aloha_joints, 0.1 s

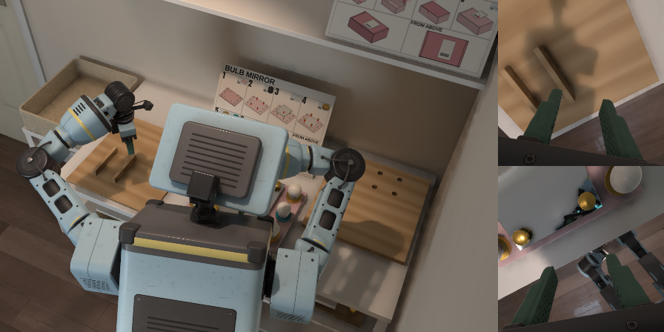R joints 142 20 -78 122 -67 97 -43, 338 -41 178, 1 -1 -100, -53 -85 1, 55. L joints 136 56 -80 97 98 -108 -18, 525 337 173, 1 0 -100, -87 -49 -1, 43. Torso joints 284. Base. Camera -674 -225 1470, 67 9 -74, 16 -99 2
[2.367, 0.980, -1.401, 1.693, 1.715, -1.878, -0.310, 0.39, 2.477, 0.352, -1.355, 2.134, -1.163, 1.692, -0.744, 0.50, 0.284, 0.000, 0.000, 0.000]

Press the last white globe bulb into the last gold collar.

done
